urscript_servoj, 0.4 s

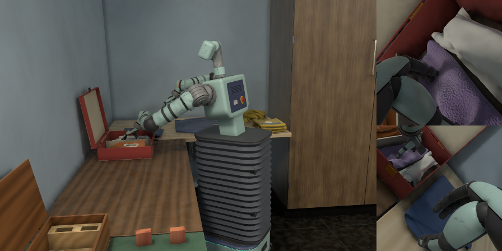R joints 87 63 -73 116 86 -64 59, 504 -90 183, -1 1 -100, 78 63 0, 36, tips 13 15 105, 17 64 106, 3 64 105. L joints 57 37 -50 83 53 -105 119, 611 205 17, 2 1 -100, -81 -59 -2, 81, tips 14 6 103, 18 -89 104, 4 -89 105. Torso joints 206. Base. Camera -837 1814 625, 51 -83 -23, -85 -52 -3
servoj([1.5156, 1.0994, -1.2675, 2.0326, 1.4928, -1.1235, 1.0276]) # right
rq_move(140) # right
set_thumb([0.013, 0.015, 0.105]) # right
set_index([0.017, 0.064, 0.106]) # right
set_middle([0.003, 0.064, 0.105]) # right
servoj([0.9956, 0.6376, -0.8793, 1.4536, 0.9230, -1.8285, 2.0795]) # left
rq_move(0) # left
set_thumb([0.014, 0.006, 0.103]) # left
set_index([0.018, -0.089, 0.104]) # left
set_middle([0.004, -0.089, 0.105]) # left
set_torso([0.206])
set_base([0.000, 0.000, 0.0000])

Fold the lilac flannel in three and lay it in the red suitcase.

rq_move(139) # right
set_middle([0.004, 0.064, 0.105]) # right
servoj([0.9793, 0.6715, -0.8794, 1.4887, 0.9282, -1.8065, 2.0405]) # left
set_thumb([0.013, 0.006, 0.103]) # left
set_index([0.017, -0.090, 0.105]) # left
set_middle([0.004, -0.090, 0.105]) # left
set_base([0.000, 0.000, -0.0001])
